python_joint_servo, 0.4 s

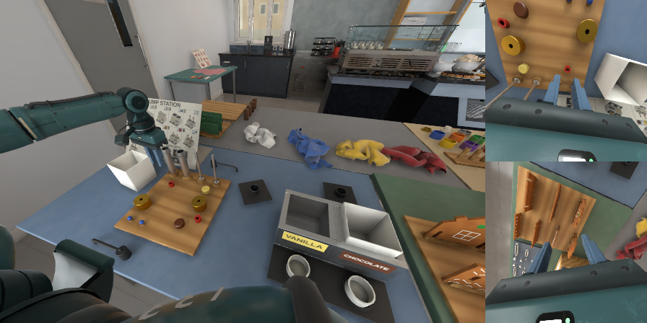R joints 133 59 -112 60 -80 114 -125, 454 -515 382, 0 0 -100, 84 55 0, 59. L joints 108 73 -109 92 96 -88 12, 444 444 163, -1 -1 -100, 12 99 -1, 23. Torso joints 359. Base. Camera 111 26 518, 74 24 -63, 30 -95 0
right.servo_j([2.317, 1.038, -1.956, 1.042, -1.393, 1.990, -2.184])
right.gripper.move(0.059)
left.servo_j([1.878, 1.277, -1.898, 1.610, 1.668, -1.542, 0.201])
left.gripper.move(0.023)
torso.move(0.359)
base.move(0.000, 0.000, 0.000)

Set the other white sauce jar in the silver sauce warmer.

right.servo_j([2.317, 1.039, -1.956, 1.044, -1.393, 1.989, -2.183])
left.servo_j([1.833, 1.302, -1.880, 1.310, 1.654, -1.543, -0.134])
torso.move(0.360)
